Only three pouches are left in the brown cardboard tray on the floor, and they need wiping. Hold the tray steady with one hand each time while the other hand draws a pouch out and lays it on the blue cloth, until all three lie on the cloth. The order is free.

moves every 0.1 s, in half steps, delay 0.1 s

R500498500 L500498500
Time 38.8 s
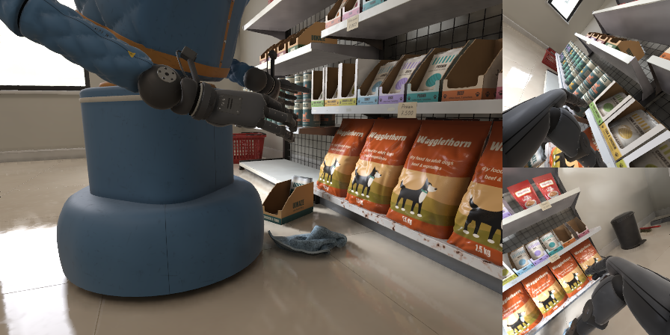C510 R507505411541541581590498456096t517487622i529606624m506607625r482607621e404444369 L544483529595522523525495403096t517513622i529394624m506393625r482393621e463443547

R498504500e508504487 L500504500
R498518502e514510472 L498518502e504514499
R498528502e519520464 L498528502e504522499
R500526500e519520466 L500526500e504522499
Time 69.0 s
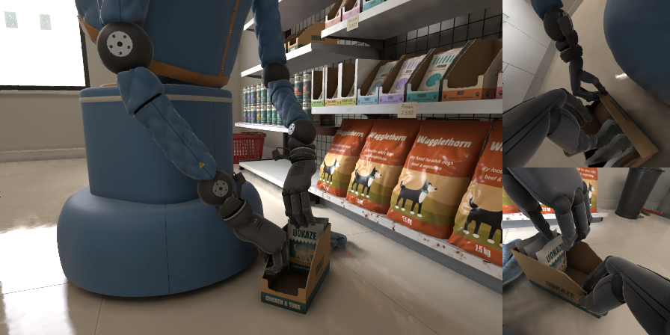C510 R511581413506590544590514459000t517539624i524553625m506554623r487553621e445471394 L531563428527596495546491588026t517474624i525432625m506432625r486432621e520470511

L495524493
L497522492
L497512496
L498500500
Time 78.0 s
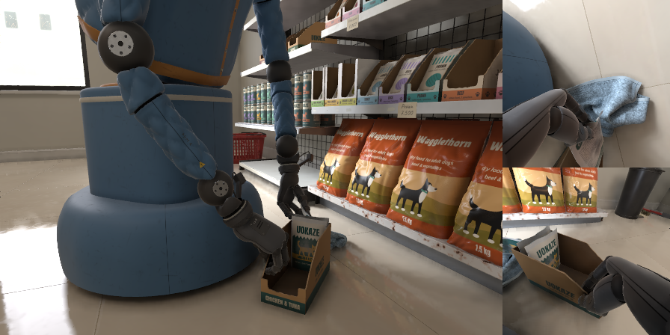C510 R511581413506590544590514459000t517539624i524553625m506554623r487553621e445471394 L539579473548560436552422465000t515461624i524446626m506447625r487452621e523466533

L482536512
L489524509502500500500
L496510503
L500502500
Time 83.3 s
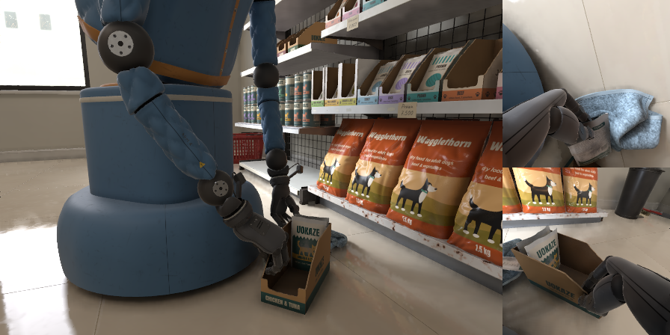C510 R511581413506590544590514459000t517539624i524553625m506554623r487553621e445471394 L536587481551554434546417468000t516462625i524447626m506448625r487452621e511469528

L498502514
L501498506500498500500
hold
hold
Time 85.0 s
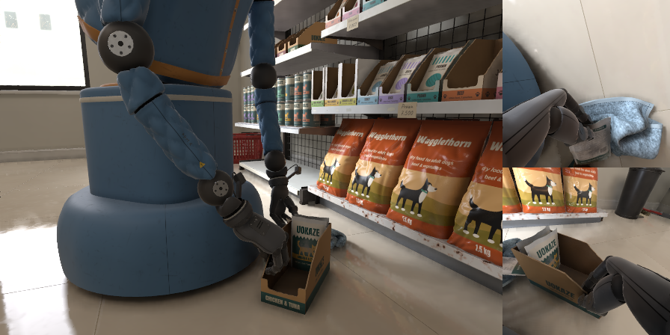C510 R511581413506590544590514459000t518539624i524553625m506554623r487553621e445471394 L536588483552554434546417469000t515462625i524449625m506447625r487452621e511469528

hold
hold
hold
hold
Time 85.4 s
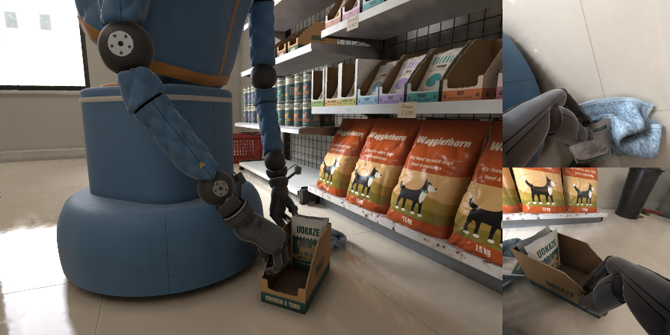C510 R511581413506590544590514459000t518539624i524553625m506554623r487553621e445471394 L536588483552554434546417469000t514462625i524450625m506447625r487452621e511469528

hold
hold
Rt502517494
hold
hold
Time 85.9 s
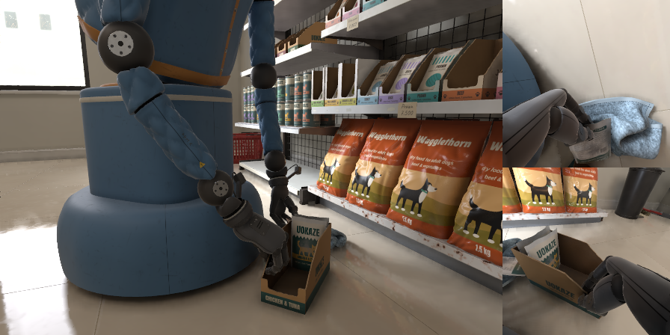C510 R511581413506590544590514459000t517539624i524553625m506554623r487553621e445471394 L536588483552554434546417469000t514462625i524450625m506447625r487452621e511469528

hold
hold
hold
hold
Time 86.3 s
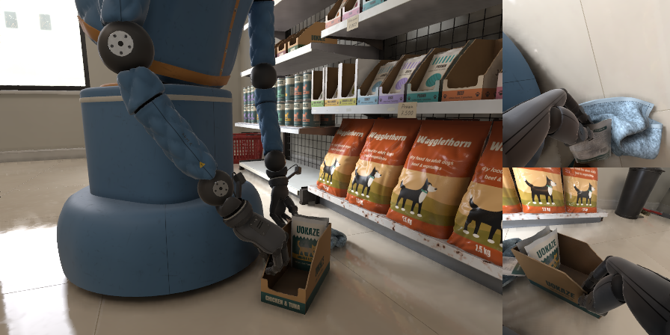C510 R511581413506590544590514459000t517539624i524553625m506554623r487553621e445471394 L536588483552554434546417469000t514462625i524450625m506447625r487452621e511469528

hold
hold
hold
hold
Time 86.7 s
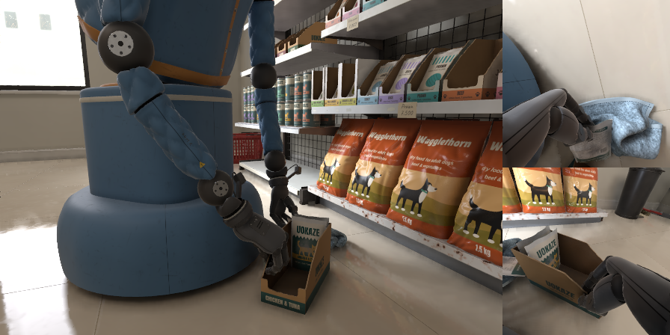C510 R511581413506590544590514459000t517539624i524553625m506554623r487553621e445471394 L536588483552554434546417469000t513462625i524450625m506447625r487452621e511469528

hold
hold
hold
hold
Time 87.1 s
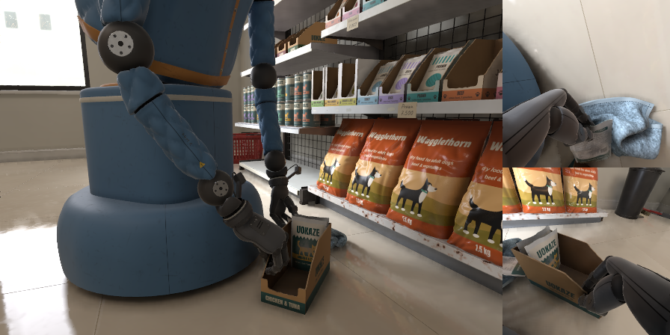C510 R511581413506590544590514459000t517539624i524553625m506554623r487553621e445471394 L536588483552554434546417469000t513462625i524450625m506447625r487452621e511469528

hold
hold
hold
hold
hold
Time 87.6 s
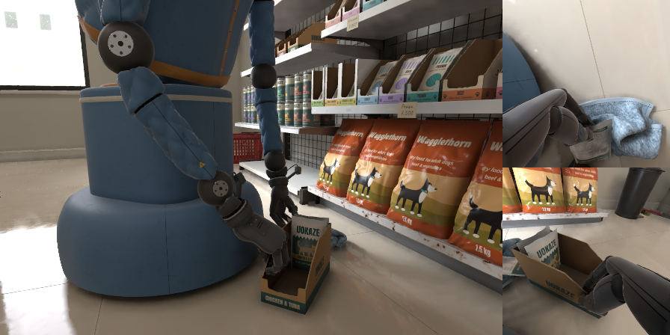C510 R511581413506590544590514459000t517539624i524553625m506554623r487553621e445471394 L536588483552554434546417469000t513462625i524450625m506447625r487452621e511469528

Lt504486495i500504498m500501498r500497500
Lt504499498i501492500m500493499r499489500
Lt503511499i501488500m500487500r499485500
Lt503515500i501486500m500486500r498482501
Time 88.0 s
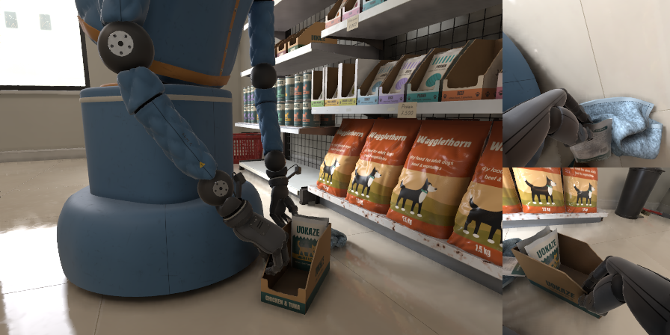C510 R511581413506590544590514459000t517539624i524553625m506554623r487553621e445471394 L536588483552554434546417469000t515461623i524447625m506443624r487446621e511469528

Lt501515500i501485500m500490500r499486499
Lt500506500i501491500r499489499
Li500496500m500499500r500497499
Lr500501500
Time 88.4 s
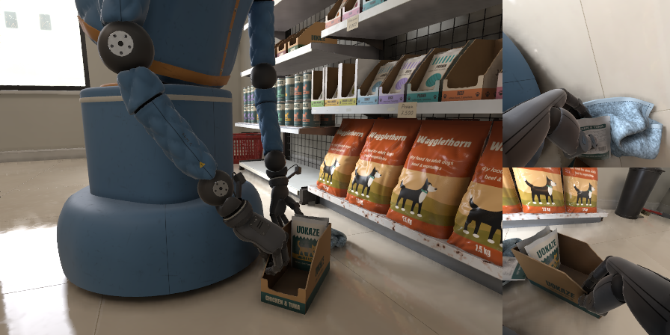C510 R511581413506590544590514459000t517539624i524553625m506554623r487553621e445471394 L536588483552554434546417469028t517476623i525432625m506431624r485430621e511469528

Lr500503500
hold
L501494504501498504500
L502494512505494509500
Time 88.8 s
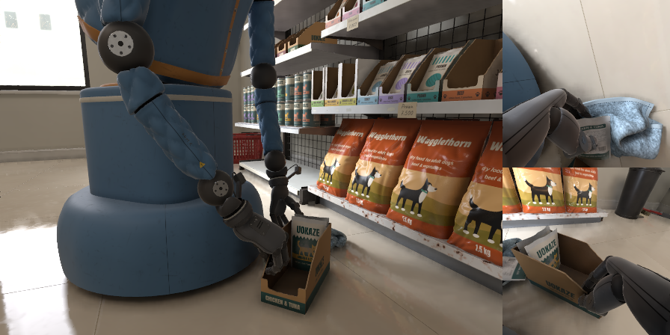C510 R511581413506590544590514459000t517539624i524553625m506554623r487553621e445471394 L536588483552554434547417469028t517475624i525431625m506431624r485430621e512469529

L503492523508490513500
L502490527510486517500r500501500
L504490531510484517500
L504488529509484519500
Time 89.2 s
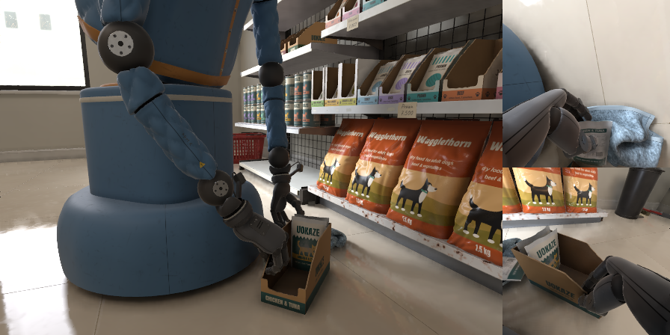C510 R511581413506590544590514459000t517539624i524553625m506554623r487553621e445471394 L537587488551562441556424468028t517475624i525432625m506431624r485430621e520467533

L503476523509484521500
L504462515511482524500r500501500
L503452508510480528500e563468527
L502444502508478527500e559466526
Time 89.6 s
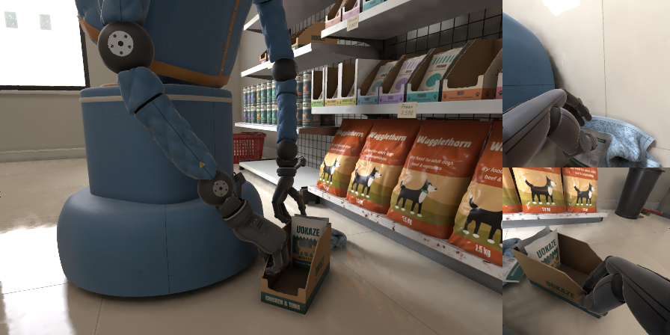C510 R511581413506590544590514459000t517539624i524553625m506554623r487553621e445471394 L537582494546576455574439472028t517475624i525432625m506431624r485431621e535460540

L501442492506478527500e552468519
L502444484505476525500
L503450466501472520500
L505460448498468514500
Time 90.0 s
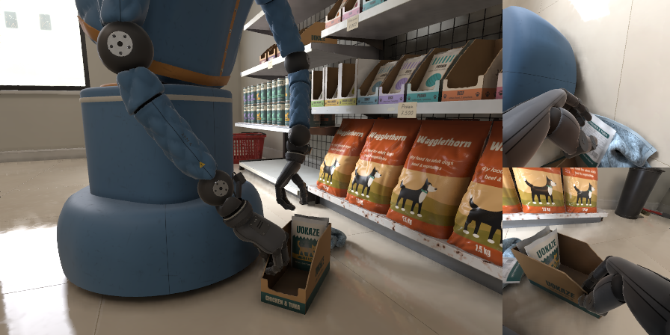C510 R511581413506590544590514459000t517539624i524553625m506554623r487553621e445471394 L537572493538586465587454482028t517475624i525432625m506431624r486432621e543455543

L506466438496466512500
L505468436495466509500
L505468436495466509500
L502470438495466509500
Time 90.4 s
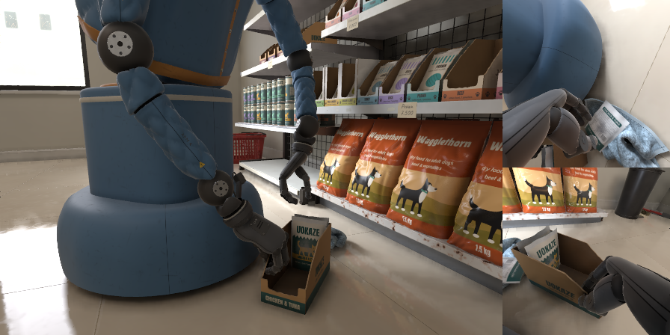C510 R511581413506590544590514459000t517539624i524553625m506554623r487553621e445471394 L538563479537589473593464509028t517475624i525432625m506431624r486432621e544455542

L504470438495466507500
L504468438497466508500
L502472438495464509500
L500478439495464509500
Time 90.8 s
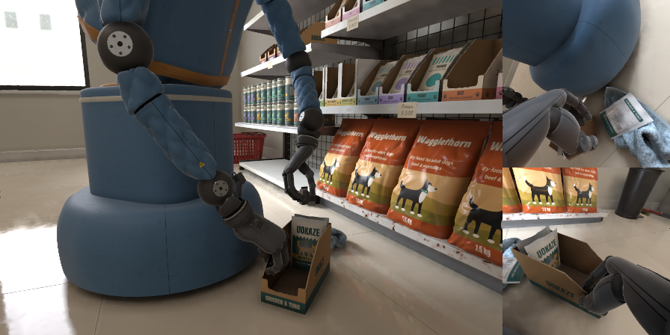C510 R511581413506590544590514459000t517539624i524553625m506554623r487553621e445471394 L539558467537590480590470531028t517475624i525432625m506431624r486432621e543457539

L494488441495466509500
L489496444495466509500
L487500448495466509500
L487502448497466510500
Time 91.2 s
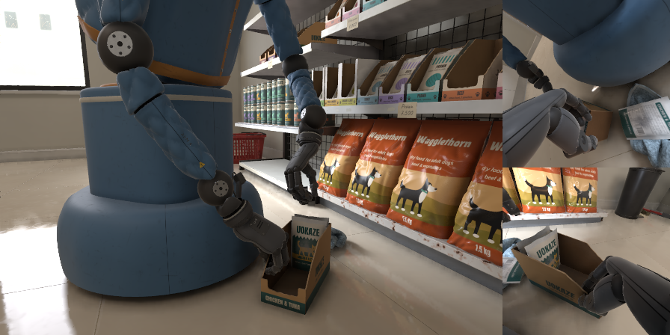C510 R511581413506590544590514459000t517539624i524553625m506554623r487553621e445471394 L538556453535593487579479558028t517475624i525432625m506431624r486432621e536462533

L489502446497466508500
L489502446495466507500
L487500446495466509500
L487500446495466509500
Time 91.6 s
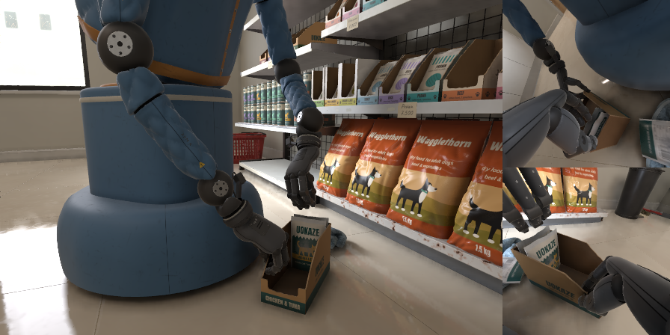C510 R511581413506590544590514459000t517539624i524553625m506554623r487553621e445471394 L536557443531595492564485575028t517475624i525432625m506431624r486432621e530466527

L490500456495472505500
L494500467497480504500
L496500481498488502500
hold
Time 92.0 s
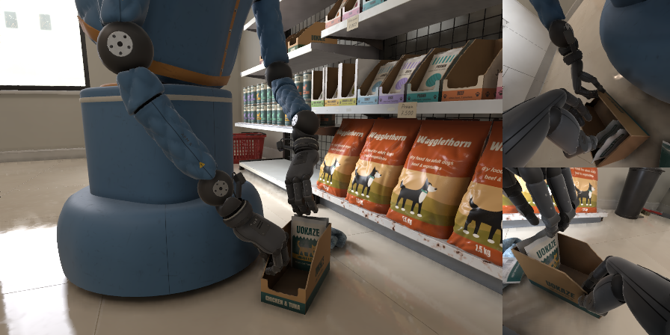C510 R511581413506590544590514459000t517539624i524553625m506554623r487553621e445471394 L533557433527596495547491588028t517475624i525432625m506431624r486432621e522469519

L500496502500500500500
hold
L498498500
hold
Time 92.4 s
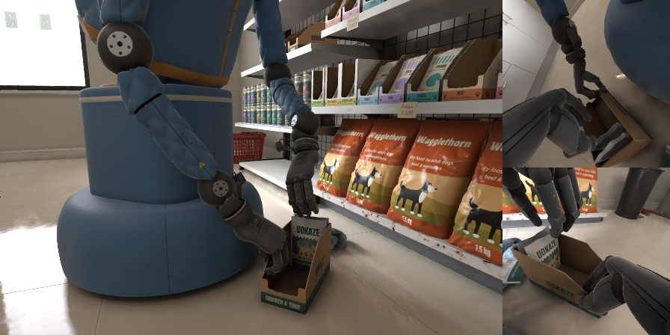C510 R511581413506590544590514459000t517539624i524553625m506554623r487553621e445471394 L533557432527596496546491588028t517475624i525432625m506431624r486432621e522469519

hold
hold
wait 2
L502516500
L502536498
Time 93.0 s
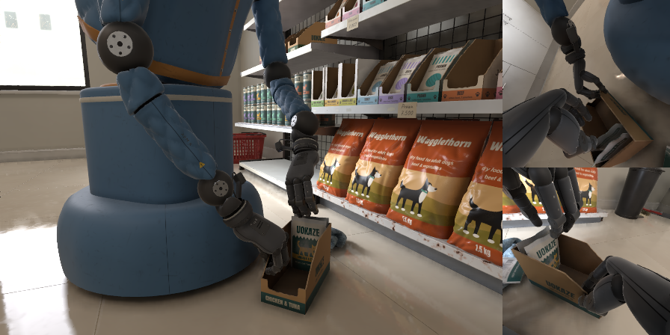C510 R511581413506590544590514459000t517539624i524553625m506554623r487553621e445471394 L533559432527596496546491588028t517475624i525432625m506431624r486432621e522470518

L503534496
L500522498
L498518498
L495518493
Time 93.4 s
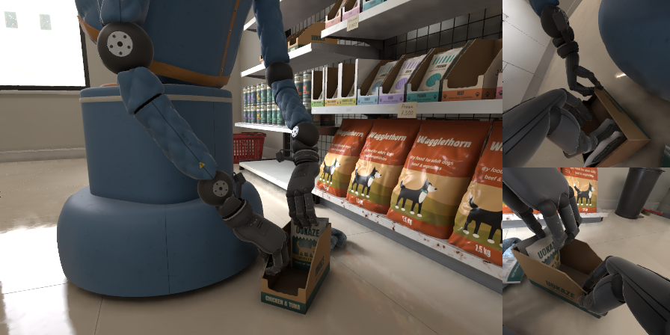C510 R511581413506590544590514459000t517539624i524553625m506554623r487553621e445471394 L534565432527596496546491588028t517475624i525432625m506431624r486432621e523470514

L493520493
L495518493
L499508494
hold
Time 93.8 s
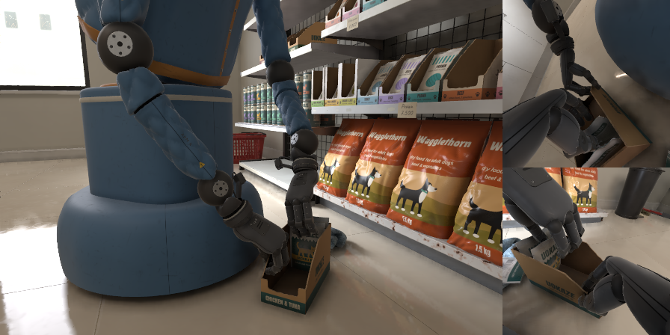C510 R511581413506590544590514459000t517539624i524553625m506554623r487553621e445471394 L533570430527596496546491588028t517475624i525432625m506431624r486432621e524470509

hold
L498498502
hold
Lt500498500i500502500m500502500r500502500
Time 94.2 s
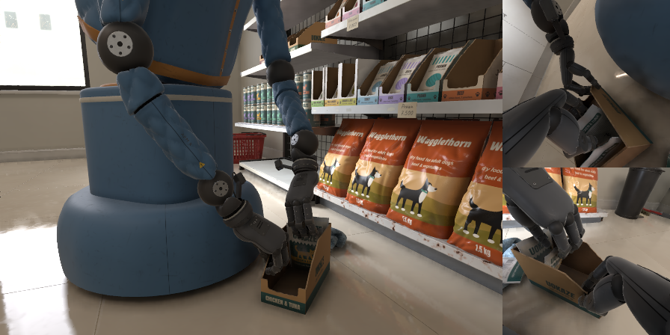C510 R511581413506590544590514459000t517539624i524553625m506554623r487553621e445471394 L533570430527596496546491588028t517475624i525431625m506431624r486432621e524470508

Lt500495500i500505500m500505500r500505500
hold
Lt500496500i500505500m500505500r500505500
Lt500496500i500505500m500505500r500505500
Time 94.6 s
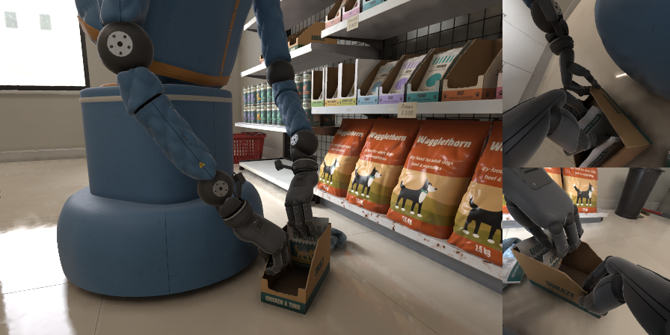C510 R511581413506590544590514459000t517539624i524553625m506554623r487553621e445471394 L533570430527596495546491588018t517471624i525436625m506436625r486437621e524470508

Lt500496500i500505500m500505500r500505500
Lt500496500i500505500m500505500r500505500
Lt500496500i500505500m500505500r500505500
Lt500496500i499505500m500505500r500505500
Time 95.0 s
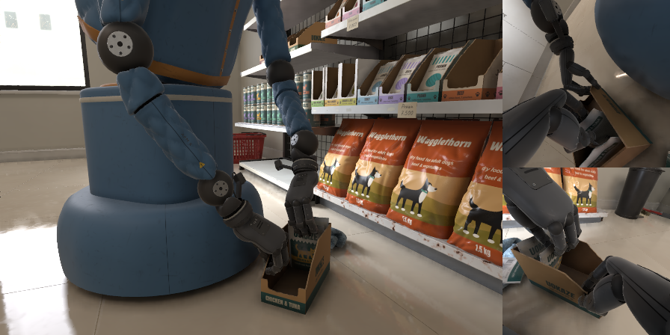C510 R511581413506590544590514459000t517539624i524553625m506554623r487553621e445471394 L533570430527596496546491588009t517467624i525442625m506442625r486442621e524470508

Lt500495500i499506500m500505500r500505500
Lt500495500i499506500m500505500r500505500
Lt500495500i499506499m500505500r500505500
Lt500494500i499506499m500506500r500505500
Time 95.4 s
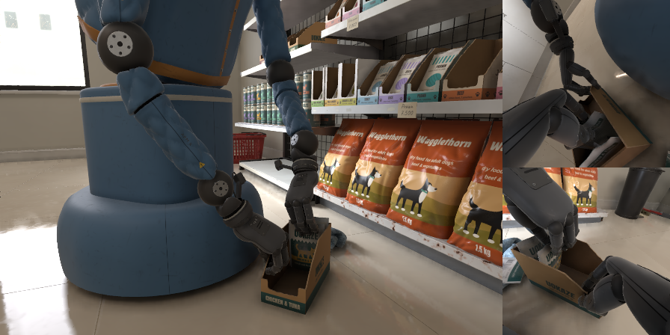C510 R511581413506590544590514459000t517539624i524553625m506554623r487553621e445471394 L533570430527596495546491588000t517464624i524448625m506447626r487449621e524470508

Lt500496499i500504499m500502499
Lt501489497i499507498m500504498
Lt501483494i499510496m500506496
Lt502480494i499511496m500507497
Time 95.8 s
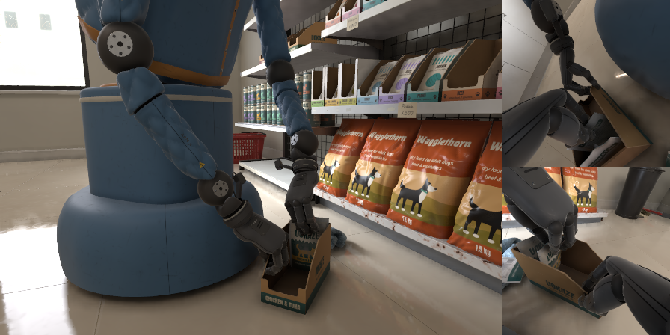C510 R511581413506590544590514459000t517539624i524553625m506554623r487553621e445471394 L533570430527596496546491588000t516464625i524448625m506448626r487452621e524470508

hold
hold
hold
Lt503480493i499511496
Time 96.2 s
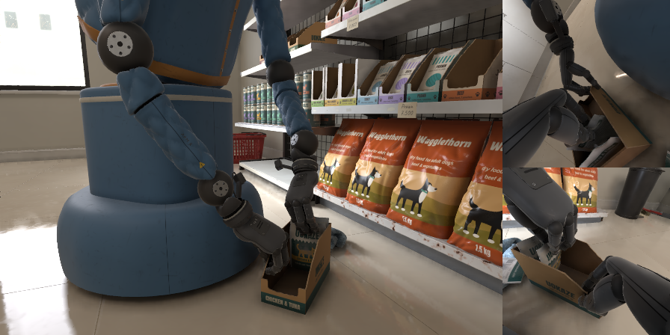C510 R511581413506590544590514459000t517539624i524553625m506554623r487553621e445471394 L533570430527596496546491588000t516465625i524449625m506448626r487452621e524470508

hold
hold
hold
hold
hold
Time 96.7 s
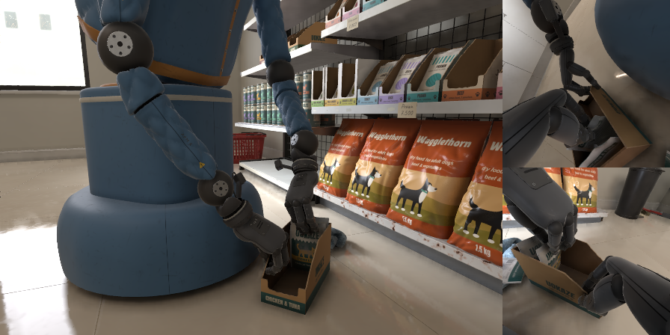C510 R511581413506590544590514459000t517539624i524553625m506554623r487553621e445471394 L533570430527596496546491588000t516465625i524450625m506449626r487452621e524470508

hold
L497484496
L495470489
L494456487
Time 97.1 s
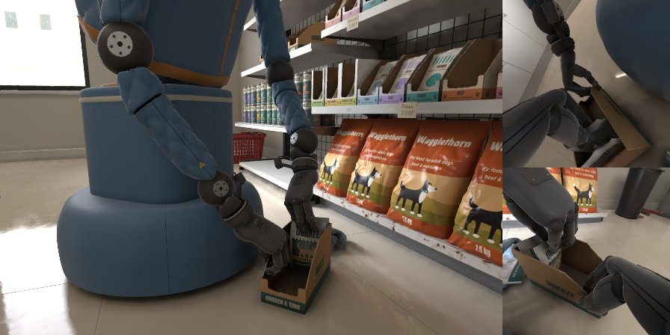C510 R511581413506590544590514459000t517539624i524553625m506554623r487553621e445471394 L532568430527596496546491588000t514466625i524451624m506449626r487452621e523470509

L495444491
L497434494
L497428494
L497420496
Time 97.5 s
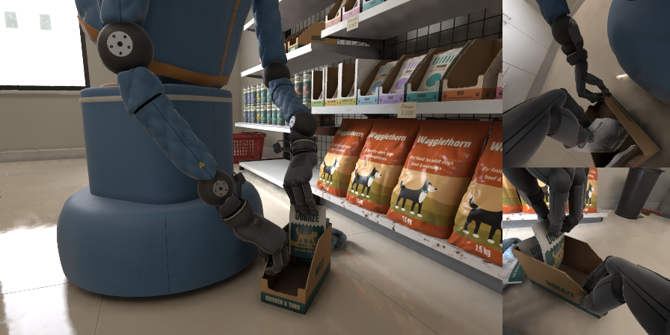C510 R511581413506590544590514459000t517539624i524553625m506554624r487553621e445471394 L531554428527596495546491588000t514466625i524451624m506449626r487452621e521470517

L498414498
L500410500
L500412498
L498428500
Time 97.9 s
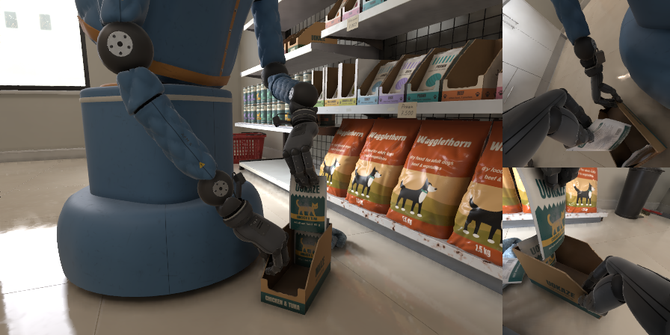C510 R511581413506590544590514459000t517539624i524553625m506554624r487553621e445471394 L531537427527596495546491588000t514466625i524452624m506449626r487452621e520469522

L498448500
L500472500e496500499
L500490500
hold
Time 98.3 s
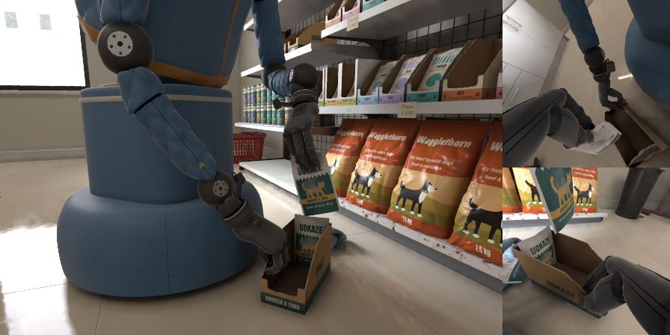C510 R511581413506590544590514459000t517539624i524553625m506554624r487553621e445471394 L531529427527596496546491588000t513466625i523453624m506450625r487452621e520469524

hold
hold
hold
hold
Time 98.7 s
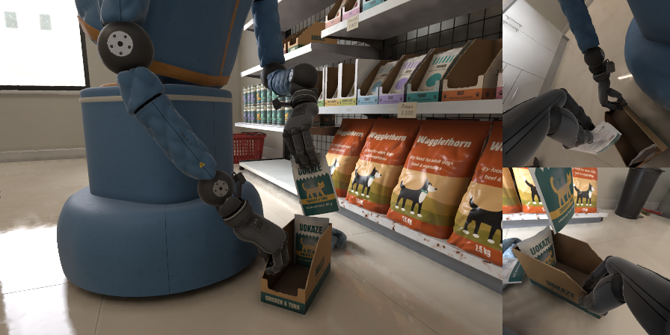C510 R511581413506590544590514459000t517539624i524553625m506554623r487553621e445471394 L531529427527596496546491588000t512466625i523453624m506449625r487452621e520469524

hold
hold
Lt507479494
hold
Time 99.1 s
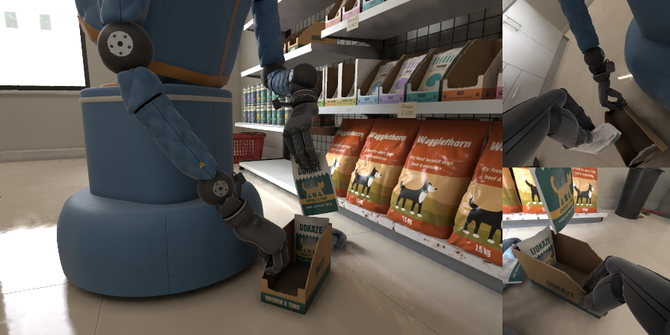C510 R511581413506590544590514459000t517539624i524553625m506554624r487553621e445471394 L531529427527596496546491588000t511465624i523454623m506449626r487452621e520469524

hold
hold
Lm500508496
hold
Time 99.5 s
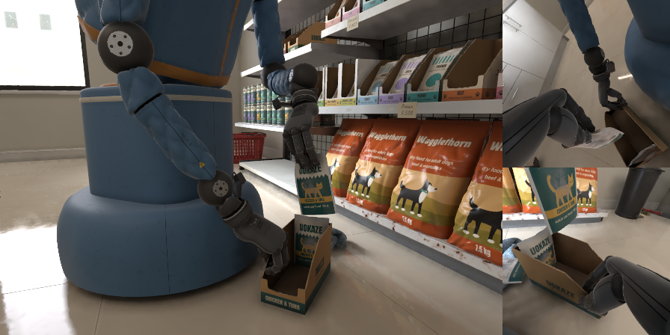C510 R511581413506590544590514459000t517539624i524553625m506554624r487553621e445471394 L531529427527596496546491588000t508464624i523457622m506447626r487452621e520469524

hold
hold
hold
hold
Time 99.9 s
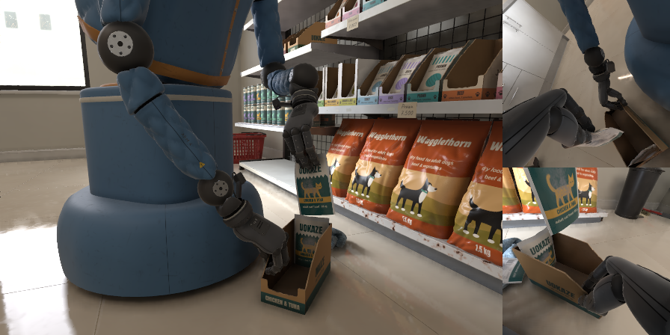C510 R511581413506590544590514459000t517539624i524553625m506554624r487553621e445471394 L531529427527596496546491588000t509465624i523456623m506448626r487452621e520469524

hold
hold
hold
hold
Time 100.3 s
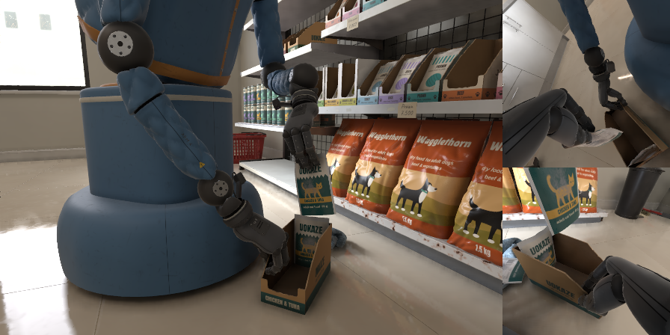C510 R511581413506590544590514459000t517539624i524553625m506554624r487553621e445471394 L531529427527596496546491588000t509465624i523456623m506448626r487452621e520469524

hold
hold
hold
hold
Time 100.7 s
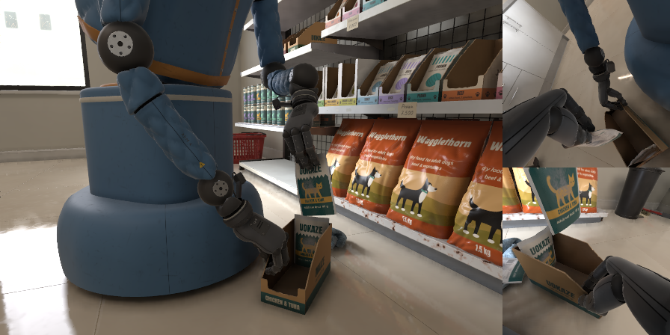C510 R511581413506590544590514459000t517539624i524553625m506554624r487553621e445471394 L531529427527596496546491588000t509465624i523456623m506448626r487452621e520469524

hold
hold
hold
hold
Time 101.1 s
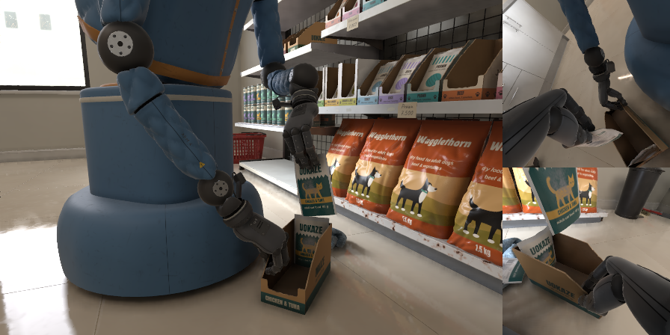C510 R511581413506590544590514459000t517539624i524553625m506554624r487553621e445471394 L531529427527596496546491588000t510465625i523454623m506448626r487452621e520469524

hold
hold
hold
L509498511500510498500
